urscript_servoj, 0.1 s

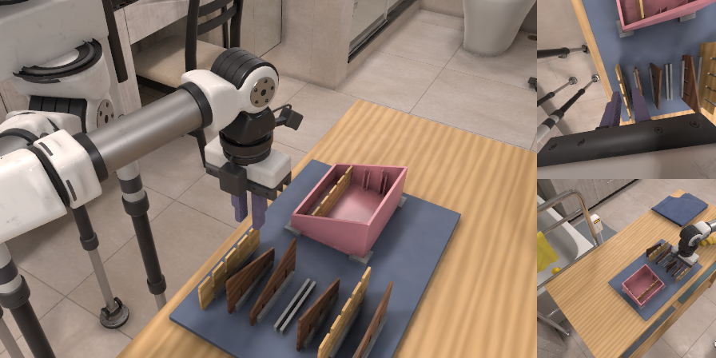R joints 61 104 -70 136 -66 93 -16, 542 61 116, 1 0 -100, 100 8 1, 20. Torso joints 573. Camera 886 -353 640, -46 61 -64, 80 60 0
servoj([1.0592, 1.8193, -1.2150, 2.3739, -1.1489, 1.6224, -0.2809])
rq_move(209)
set_torso([0.573])

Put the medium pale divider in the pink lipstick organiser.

servoj([1.1704, 1.7798, -1.2014, 2.4092, -1.1589, 1.6529, -0.3585])
